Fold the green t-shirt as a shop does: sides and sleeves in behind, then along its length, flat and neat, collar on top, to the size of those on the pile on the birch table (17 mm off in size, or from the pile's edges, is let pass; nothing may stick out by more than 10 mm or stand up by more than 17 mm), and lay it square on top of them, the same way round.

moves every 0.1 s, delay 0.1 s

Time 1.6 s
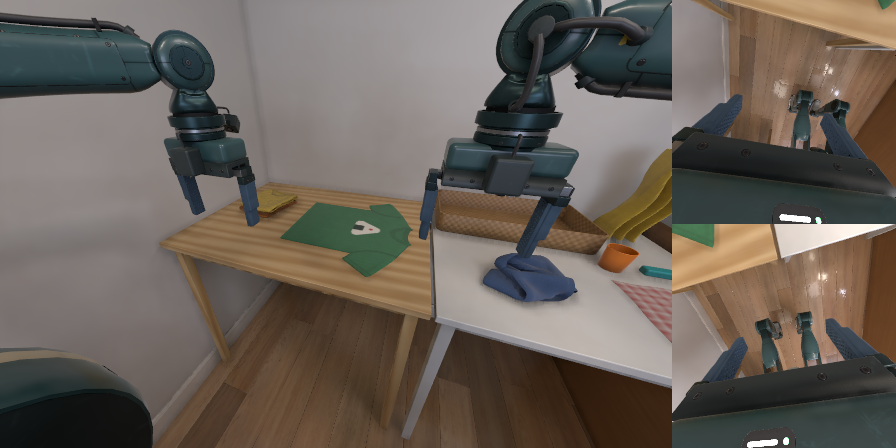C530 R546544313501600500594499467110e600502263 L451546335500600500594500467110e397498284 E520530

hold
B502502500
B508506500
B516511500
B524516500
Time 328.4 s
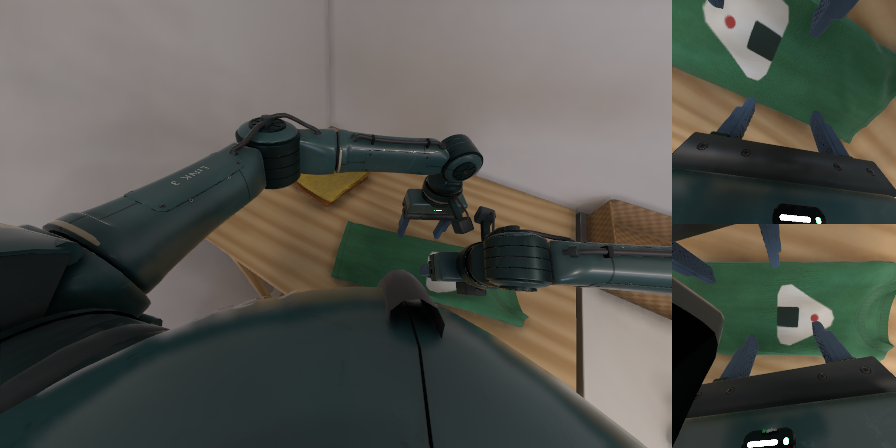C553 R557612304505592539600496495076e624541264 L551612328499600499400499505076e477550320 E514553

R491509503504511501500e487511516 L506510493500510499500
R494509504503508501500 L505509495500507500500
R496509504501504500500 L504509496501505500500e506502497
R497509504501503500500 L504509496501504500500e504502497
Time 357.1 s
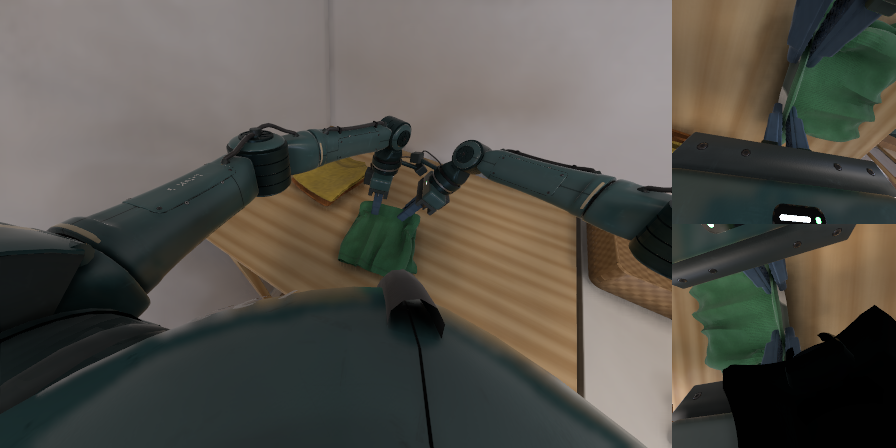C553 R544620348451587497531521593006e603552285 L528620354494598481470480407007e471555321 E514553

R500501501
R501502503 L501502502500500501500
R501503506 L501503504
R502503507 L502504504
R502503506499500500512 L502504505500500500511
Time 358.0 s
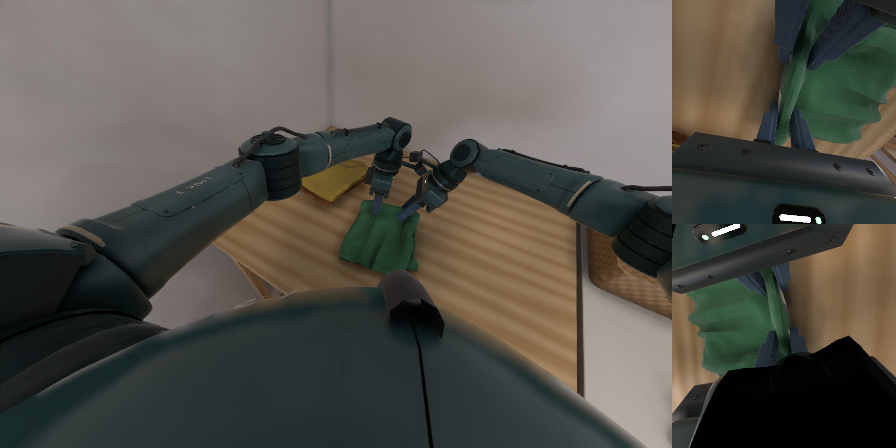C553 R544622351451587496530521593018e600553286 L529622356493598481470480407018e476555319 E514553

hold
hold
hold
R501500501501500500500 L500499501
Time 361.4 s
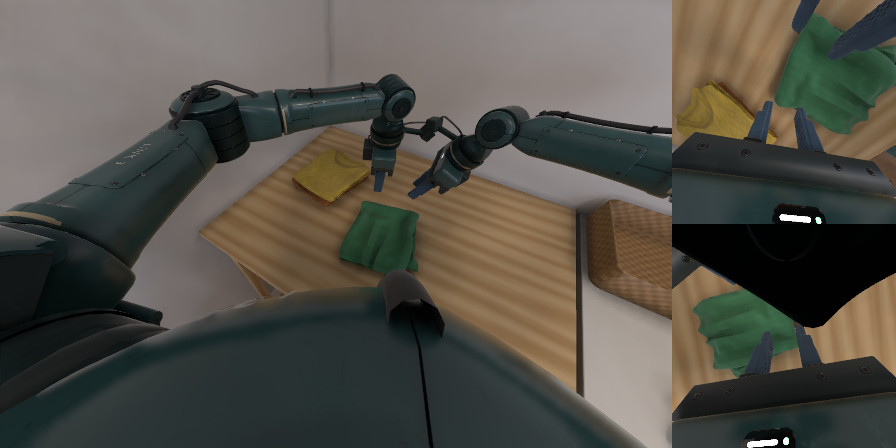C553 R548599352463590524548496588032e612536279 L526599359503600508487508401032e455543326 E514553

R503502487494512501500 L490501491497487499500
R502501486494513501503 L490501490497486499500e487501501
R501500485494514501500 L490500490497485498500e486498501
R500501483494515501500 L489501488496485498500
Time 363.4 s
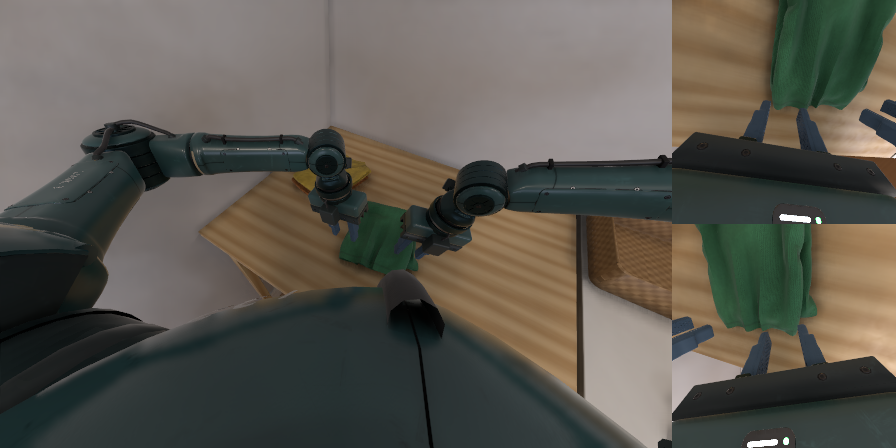C553 R539609312480598509597521485038e615530277 L506609325517598494587482455038e421553320 E514553

R496511492497507501500 L497510492498493499500
R497511494498504500500 L498511494499496499500
R497511495499502500500 L499510495499497500500
R498511496499502500500 L499509496499498500500
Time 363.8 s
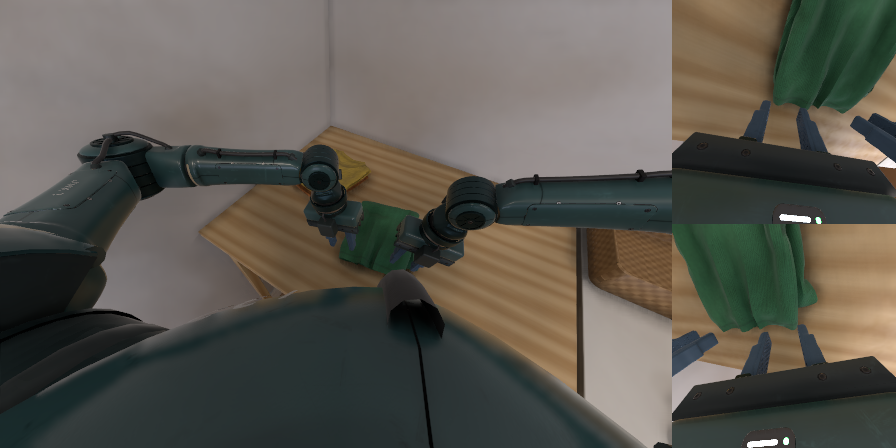C553 R537614309480598507594521473038e614533278 L504614321520598494592479466038e419557318 E514553

R499510497499502500500 L500509497500498500500
R499508498499502500500 L500508498500498500500
R499505499 L500504499
hold
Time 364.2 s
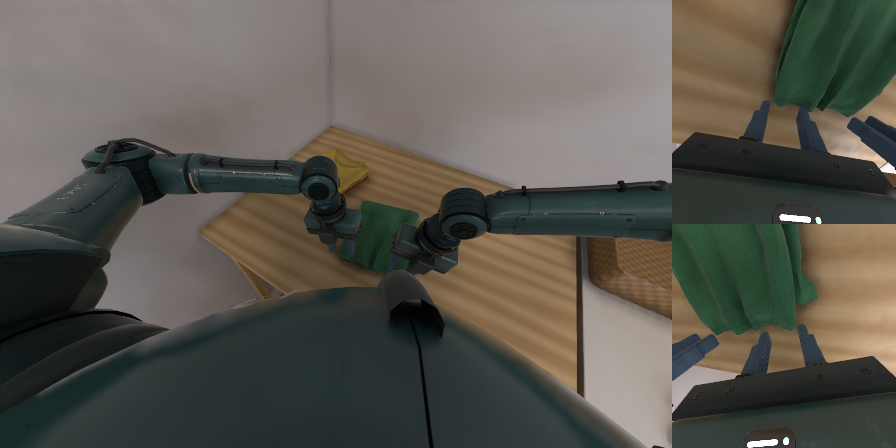C553 R536618307480598506593521470038e613536279 L504618320520598494593479469038e419559318 E514553

hold
hold
R501503500500500499500e498498502 L500503500500500501500
R501506500500500498500e494499504 L500506500501500502500
R501509501499500497500 L499509500501500503500
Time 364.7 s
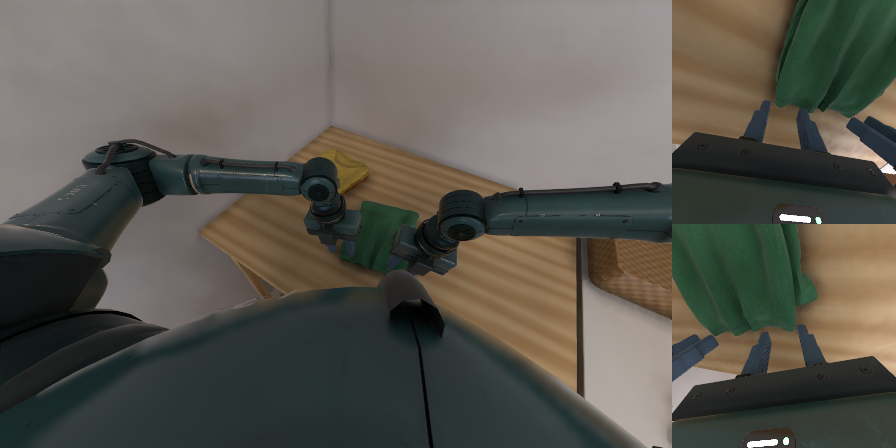C553 R536619307481598506593520470038e612536279 L504618320519598494593480470038e419559318 E514553

R501512500499500496500 L499511500501500504500
R501512499499500496500 L499512500501500504500
R501512500499500496500 L500511500501500504500
R501510500499500497500 L500509500501500503500
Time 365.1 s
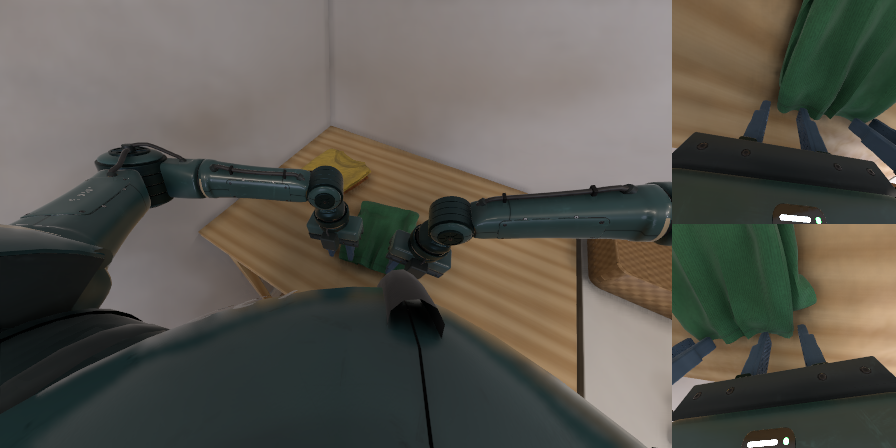C553 R537624307486599505594515469038e609538282 L504623320514599495594485469038e422561318 E514553

R500508500499500498500 L499507501501500502500
R500504500 L499504500
R500501500500500499500 L500501500
hold
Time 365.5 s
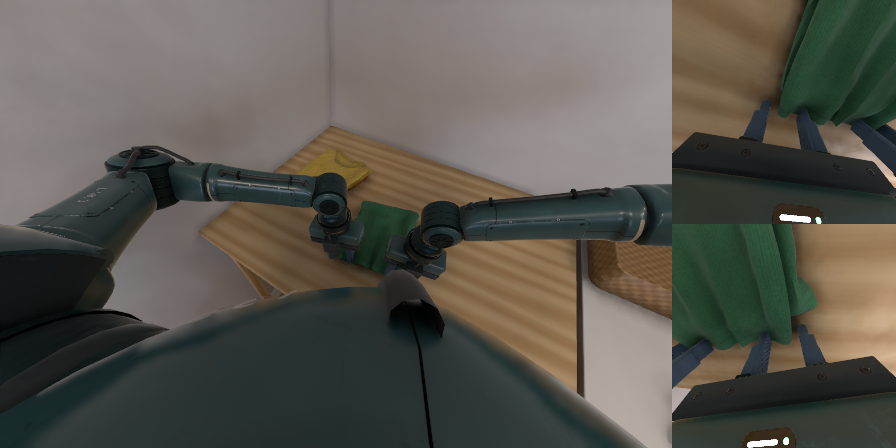C553 R537627307489599504594511469038e607539283 L504626320511599496594489469038e423562318 E514553

hold
hold
R500501500 L500501500
R500502500 L500502500
R500502500 L500503500
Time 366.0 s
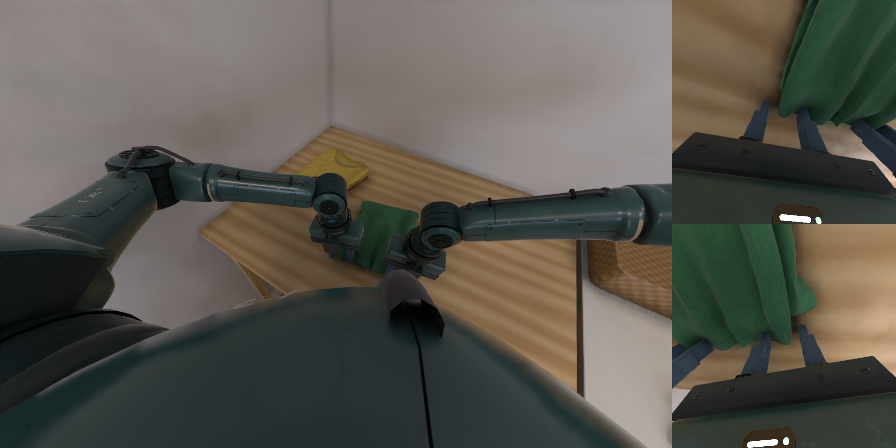C553 R537627307490599504595511469038e607539284 L504626320511599496594489469038e423562319 E514553

R500502500
R500502500 L500502499
R500502500 L501503499
R500502500
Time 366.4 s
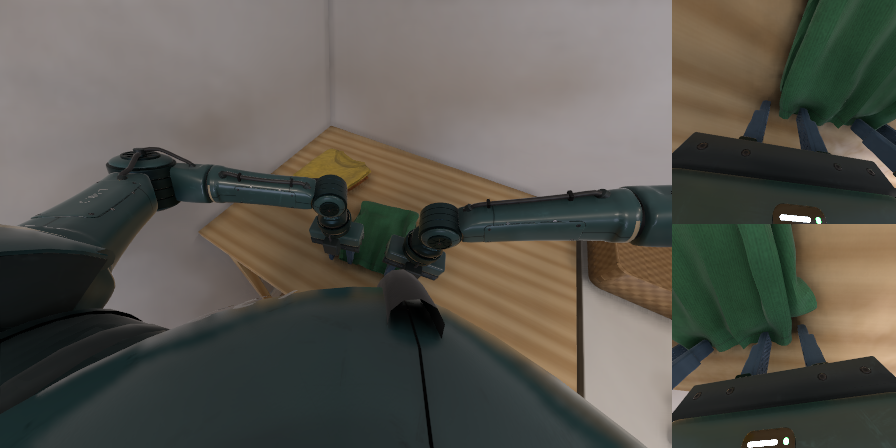C553 R537628307490599504595511469038e607540284 L504627320511599496594489469038e423562318 E514553

R500503500 L500503500
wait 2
R500503500499500500495 L500502500500500500495
R500502500
R499502500500500501500
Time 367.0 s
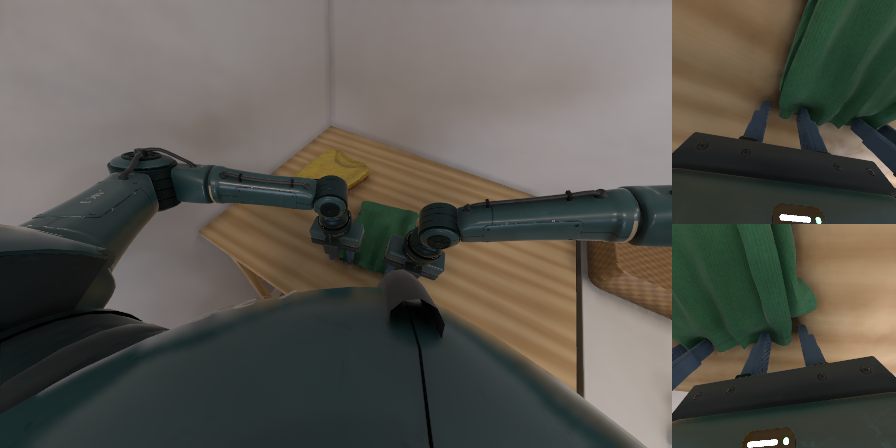C553 R537628308491599503595510469038e607540284 L504627320510599497595489469035e424562319 E514553

L500502500
R500502500500500500495 L500502500500500500495
hold
R500501499500500500497
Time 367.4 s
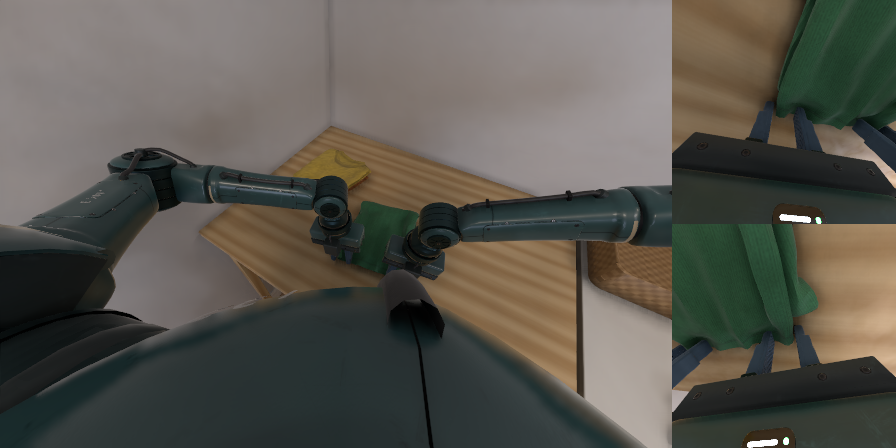C553 R537628308490599504595511469029e607540284 L504627320511599497594489469029e424562319 E514553

R500502499500500500490
R501502500500500500497 L499502500499500501495
hold
R501503500
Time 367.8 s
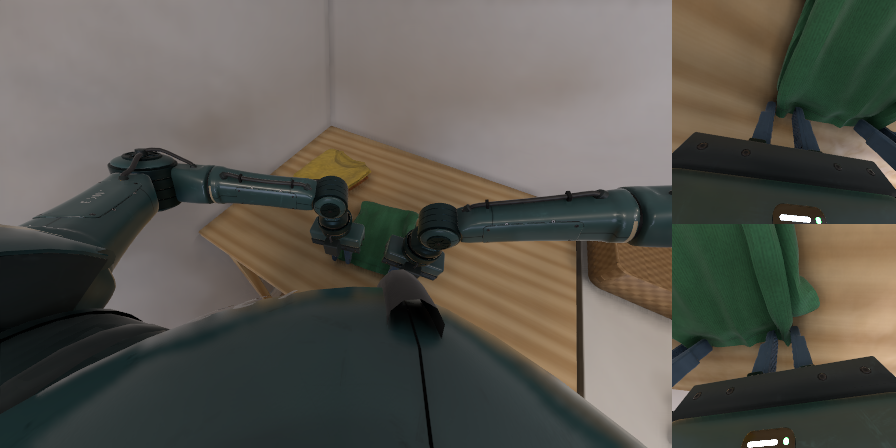C553 R537628308490599504595511469021e607540284 L504627320511599497594489469024e424562319 E514553

L499503501
R501502500499500500494 L499503501500500500493
hold
hold
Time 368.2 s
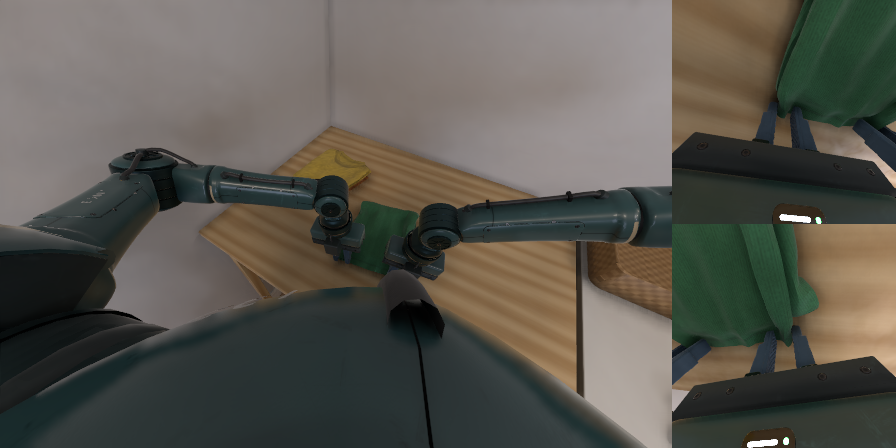C553 R537628308489599504595511470020e607540284 L504627320511599497594488469018e424563319 E514553

L498502500
R501502499500501499495 L498502500500500501495
hold
R501503499 L498503501
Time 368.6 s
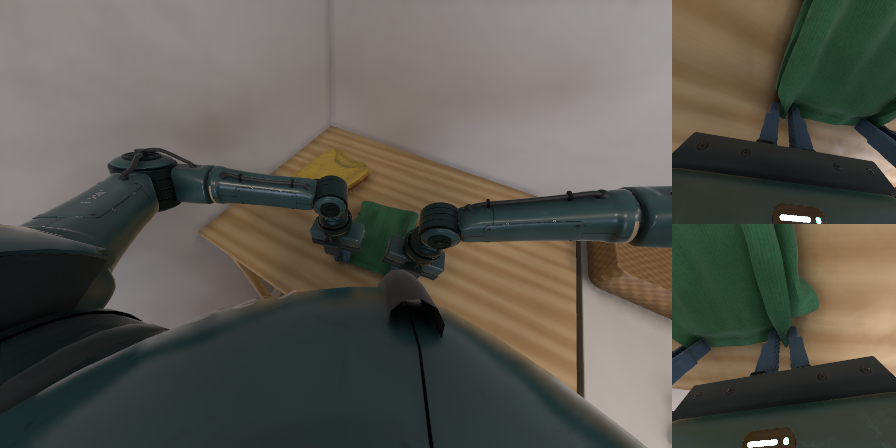C553 R537628308489599504594511469014e607540284 L504627320511599497594488469014e424563318 E514553

hold
R501503500499500500493 L499503501500499501493
R501503500499500500493 L499502501500499501493
L498503500
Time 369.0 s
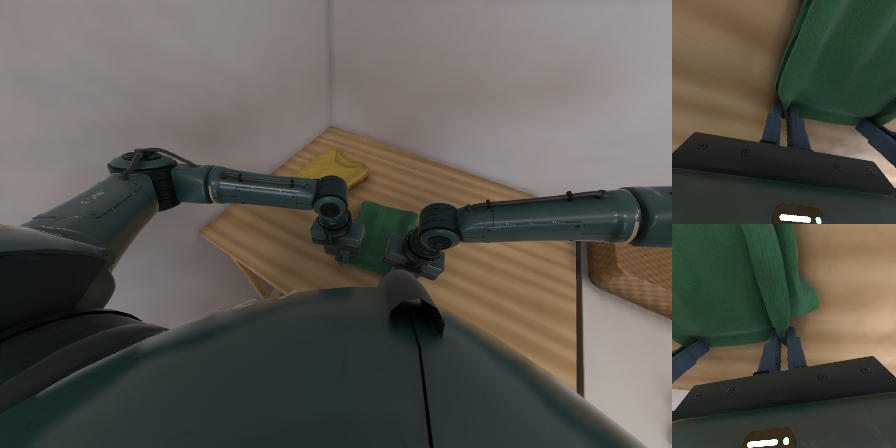C553 R536628308489599504594511469006e607540284 L505627320511599497594488469006e424563319 E514553

hold
R502502499
R502502499499500499490
R501503500
L498502501
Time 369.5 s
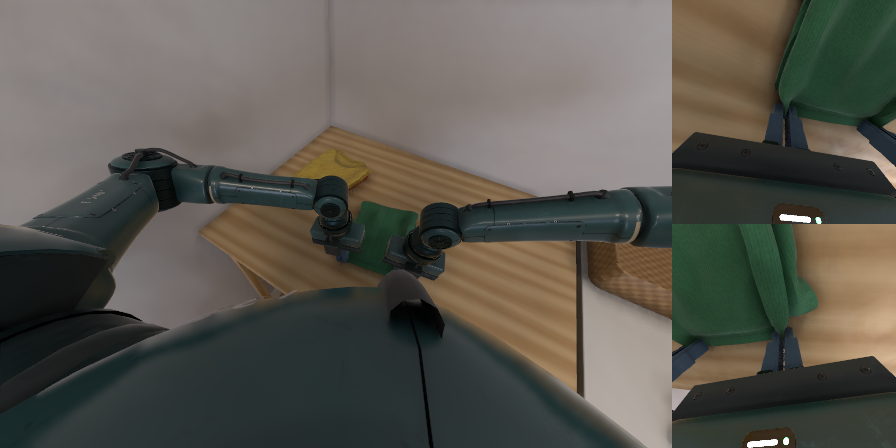C553 R537628307489599504594511469004e607540284 L504627320511599497594488469005e424563319 E514553

hold
R501502500
L498503500
hold
hold
hold
R501503500
hold
hold
R501502500
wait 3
L498502501
hold
R501503500
L498503500
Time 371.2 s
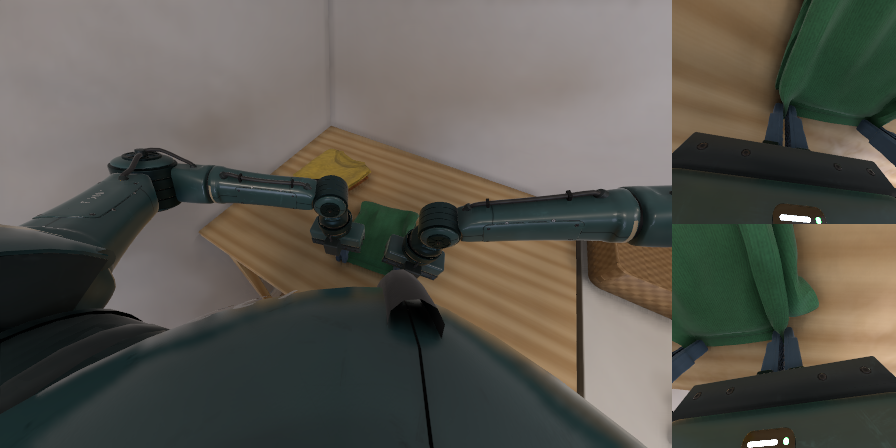C553 R536628308490599503594511469004e607540284 L504627320511599497594488469005e424563319 E514553

hold
R501502500
hold
hold
hold
hold
R501503500
hold
hold
R501502500
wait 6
R501503500
hold
hold
R501502500
hold
hold
hold
hold
hold
R501503500
hold
hold
hold
R502498501500500500500 L499498501499500501500
R502493502 L499493501
R502489502499500501500 L500488502498500501500
R502485503498500501500 L500485502
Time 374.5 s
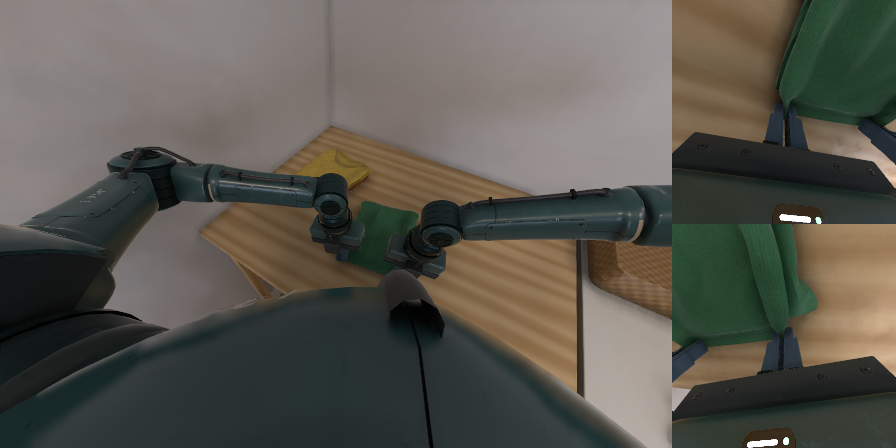C553 R537626308489599503594511469004e607539283 L504626320511599496594489469005e424562319 E514553

R503483505499500501500 L501483503498500500500
R504482505499500502500 L502482504498499500500
R504481505498500502500 L503480505497499500500
R504480507498500502500 L503479506497500500500
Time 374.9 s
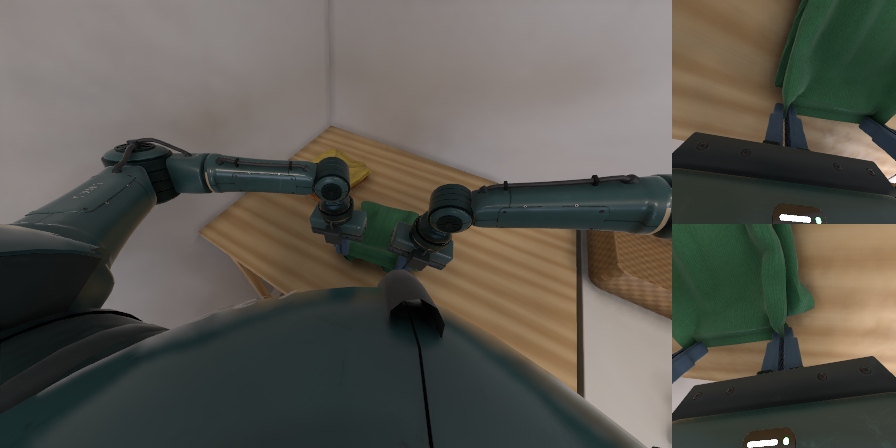C553 R538619309487599502594513469004e610536281 L505618321511599493595488470005e424559320 E514553

R504479509498500501500 L503478507498500500500
R505477510498500501500e501487498 L504478508498500501500
R505476511498500501500e501486498 L505477511498500501500
R506476512497500501500 L506477513498500501500
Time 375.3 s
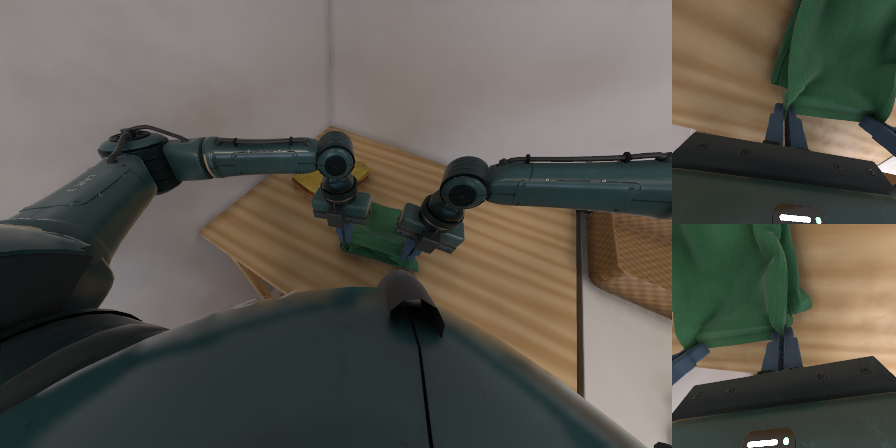C553 R540610313485599499594514468004e611531280 L506608324510599489595487470005e426555321 E514553

R507477514 L507477515498500501500
R507478515498500500500 L507479516498500501500
R507479515497500500500 L507479517498500501500
R507480516497500501500 L507481517498500501500
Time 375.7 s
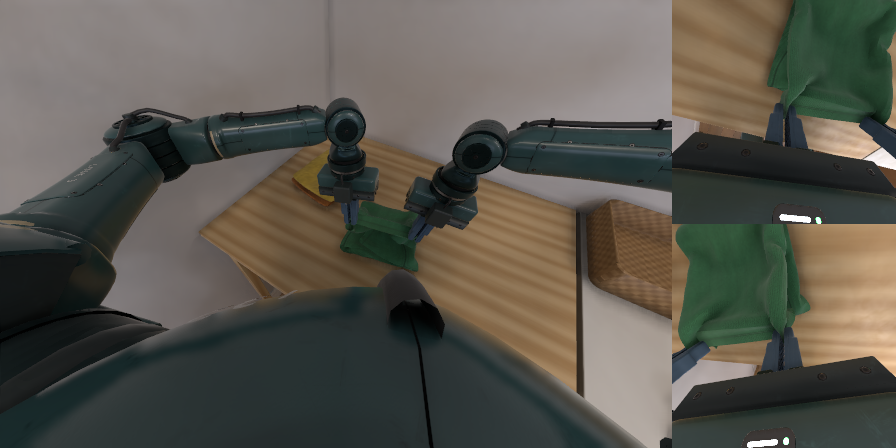C553 R542600319484599495594514468004e611528279 L509599330509599486595487471005e430550324 E514553

R507482517 L507483517498500501500
R507484517499500500500 L507485518498500501500
R507486517498500500500 L507487518
R507488518 L507488518499500500500e514490503
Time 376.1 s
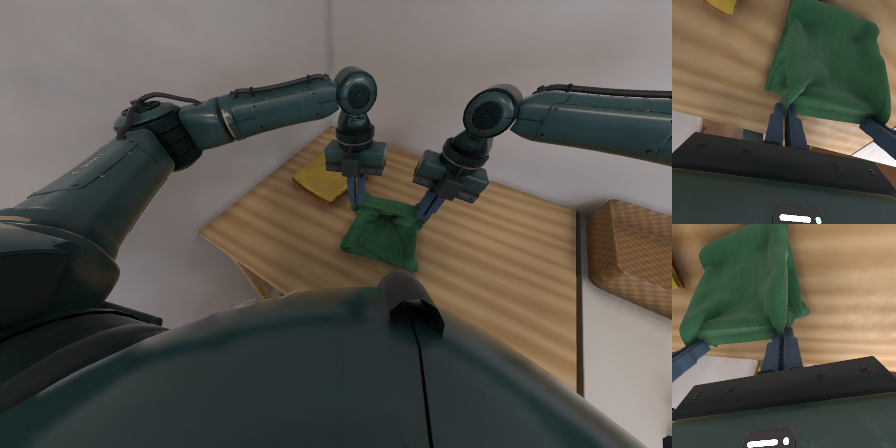C553 R545591327483598492594514468004e610526280 L512591338508598482595487471005e436546326 E514553

R507489517499500501500 L507489517499500500500e512490502
R507490516499500501500 L506490516499500501500e515491502
R506492515499500500500 L505492515
R505493514499500500500 L505493514
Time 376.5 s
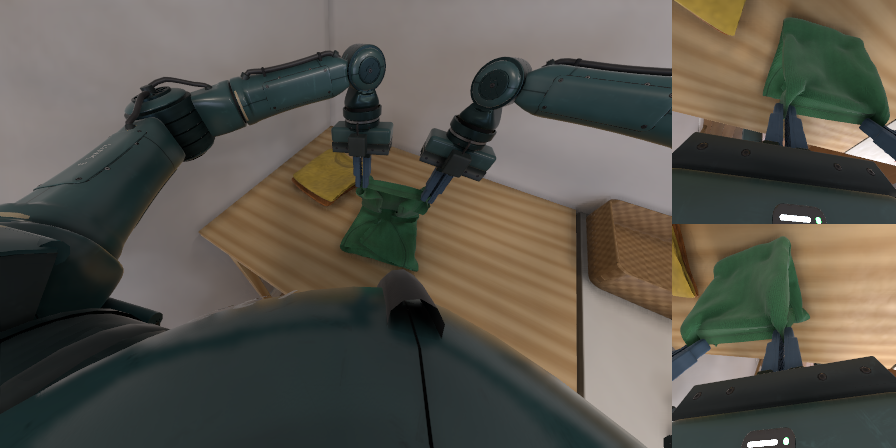C553 R548586334482598490593514467004e607525282 L515586345507598480595487471005e442542327 E514553

R504494512499500500500 L504495512499499500500
R504496509 L503496510
R503498505 L502498506
hold
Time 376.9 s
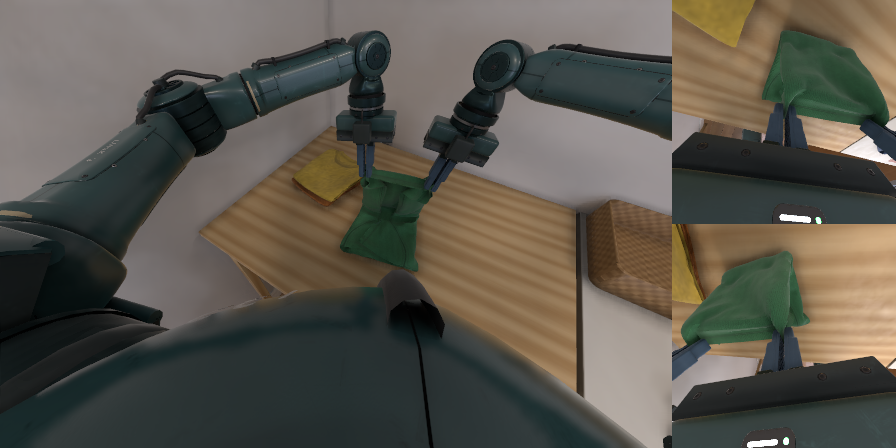C553 R550584339482598488593514467004e604525285 L517583350507597479595487472005e447541327 E514553

R500500500
hold
hold
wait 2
R502499504501500500500e498496501 L501499504501500500500
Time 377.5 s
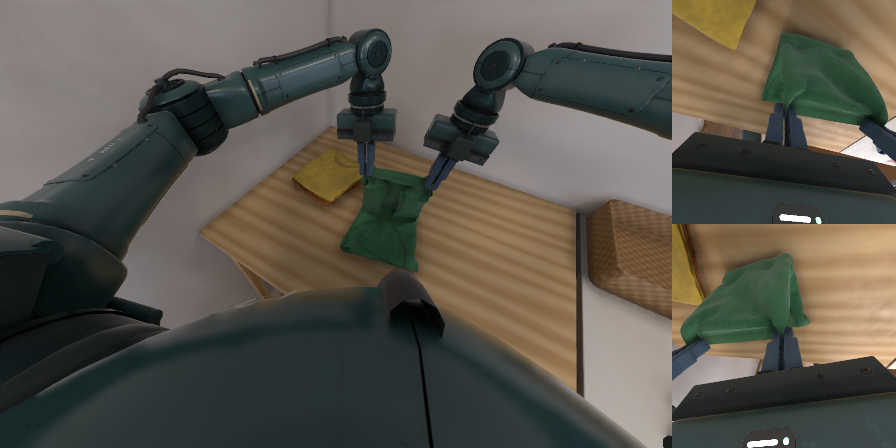C553 R550584340482598488593514467004e604525285 L517583351507597479595487472005e447540327 E514553

R503498508502500499500 L503497508503500500500
R503497510503500499500 L504496509503501499500
R504497511504500499500 L504497510504501499500
R504498512504500498500 L504498512504500499500
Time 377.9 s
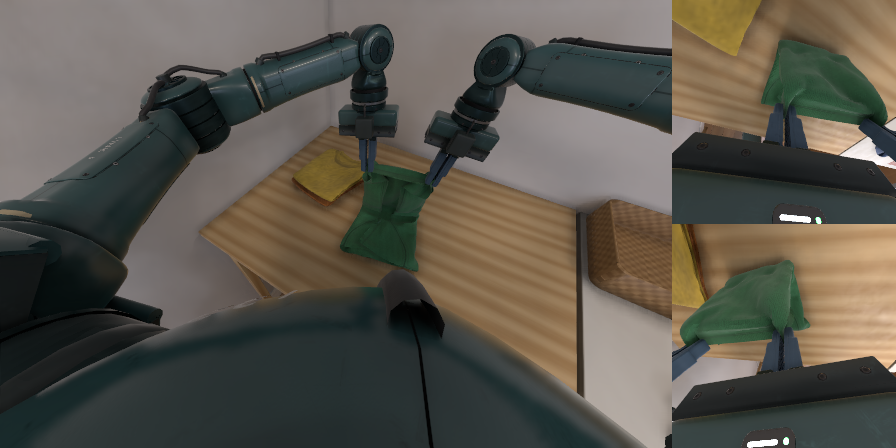C553 R551583343482598491594514467004e603523285 L518582354508598482595487471005e449539327 E514553

R504498513504500498500 L504498513505500498500
R505498515505500498500 L505498514505500498500
R505499516505500498500 L505498515505500498500
R506499516505500498500 L506499515506500498500
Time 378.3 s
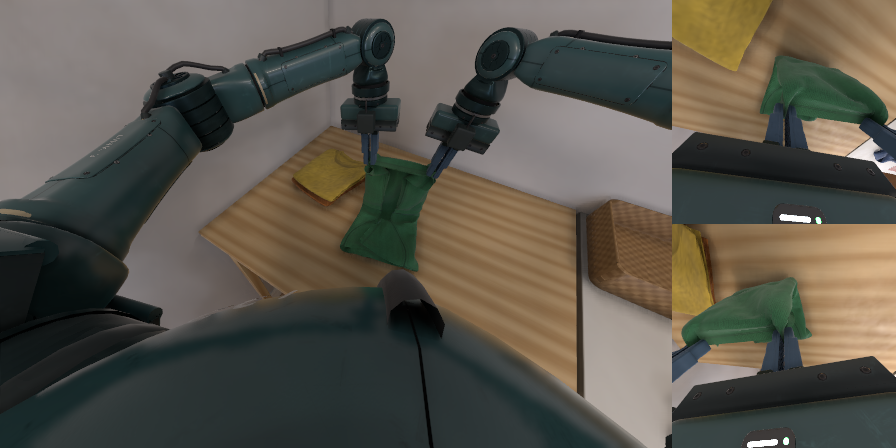C553 R553582348485599497594514468004e602523286 L520581359510599488594487470005e451538327 E514553

R506500516506500498500 L506499516507500498500
R506500517507500498500 L506500517507500498500
R506502518507500498500 L506501518507500497500
R507504519507500497500e495498503 L507504519507500497500
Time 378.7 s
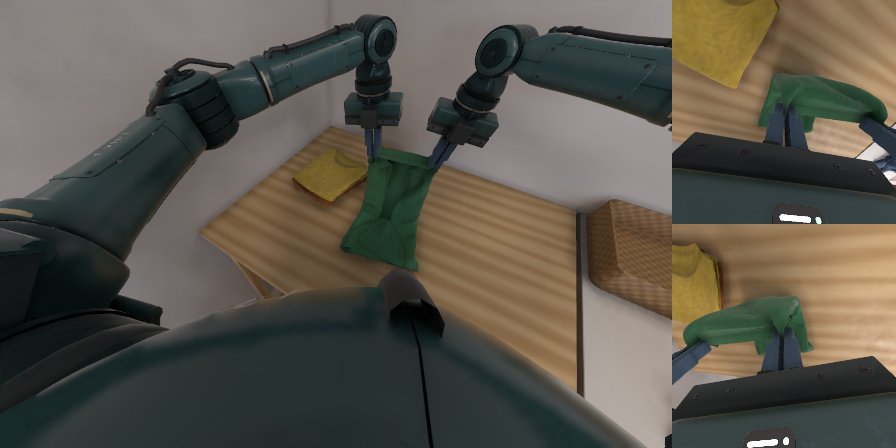C553 R555582356487599506594514470004e600523287 L523581366513599498594487469005e453538327 E514553

R508508520507500497500 L508508521507500498500
R509512522508500497500 L508513522507500498500
R509517523508500497500 L508516522508500497500e508504500
R508519523508500497500 L508520523508500497500
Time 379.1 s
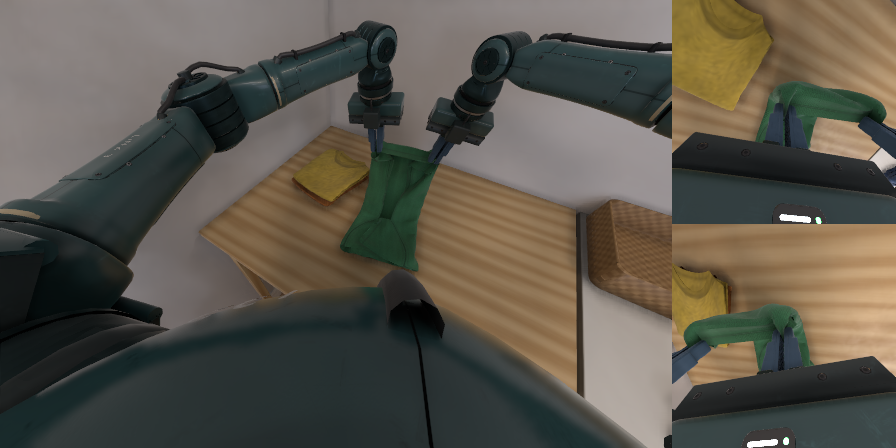C553 R558585365491598517595513471004e598525289 L526584375517598508593486467005e456539326 E514553

R508521521508500498500 L507521521508500497500
R507522518508500498500 L507522518508500498500
R506522514508500497500 L505522515508500498500
R504521509507500497500 L504521509507500497500
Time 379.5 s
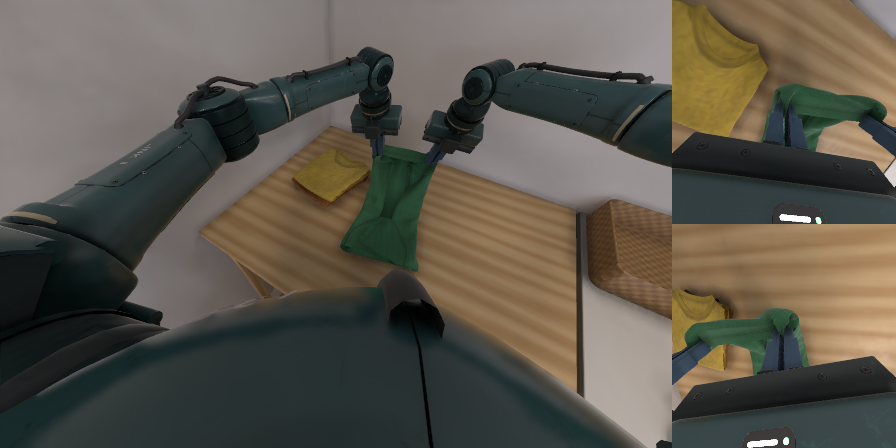C553 R561594374494596528595514473004e596530291 L529593384521596519593487466005e460543326 E514553

R502519504505500498500 L501520504505500498500
R500518497500501500500 L498518497501500500500
R498518491497500501500e499504500 L497518491497500501500
R496517486495500501500 L495517487495500501500
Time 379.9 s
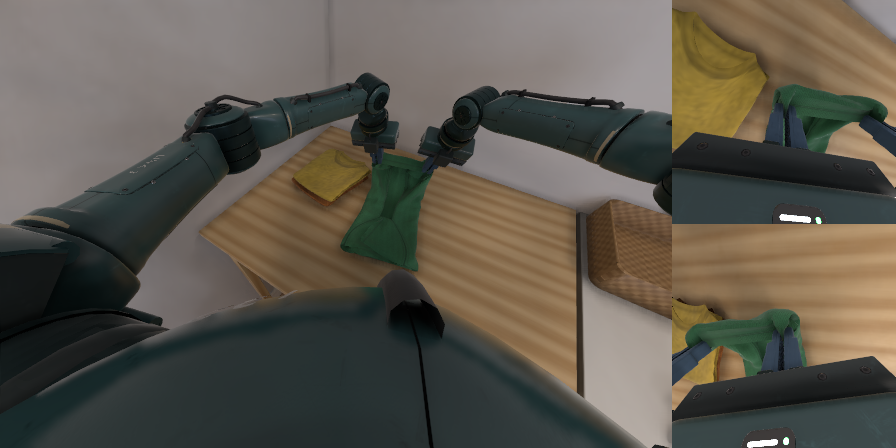C553 R562603376496594534596513474004e596535291 L530602386523594525593487465005e459548325 E514553

R494516484495500502500 L494516483495500502500
R494516482495500502500 L493515482495500502500
R494515483495500502500 L494515483495500502500e492504500
R495514485495500501500 L494514485495500502500
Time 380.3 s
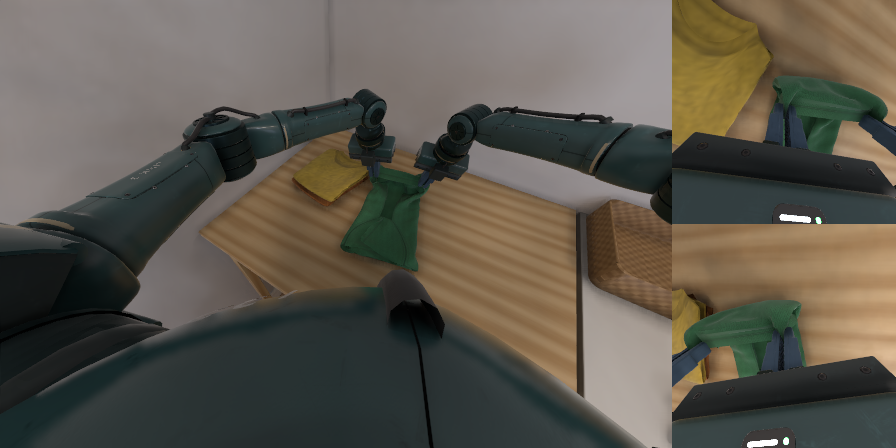C553 R560610369494596527595514473004e598537290 L527609380521596518593487465005e456552325 E514553

R496513486495500501500 L495513487495499502500
R497512488495500502500 L496512488495500502500
R497511489495500502500 L496511489495500502500
R496510489495500501500 L496510489495500501500
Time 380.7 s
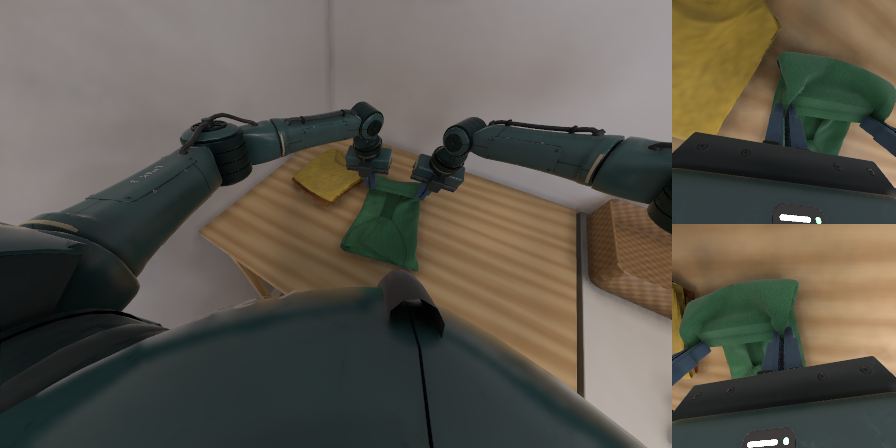C553 R558616363492598520595514472004e598539290 L525615374518598511593487467005e454553325 E514553

R496510490495500501500 L496510490496500501500
R497509491496500501500 L496509491496500502500
R498508491496500501500 L497508492496500502500
R498507492497500501500 L498507492497500501500
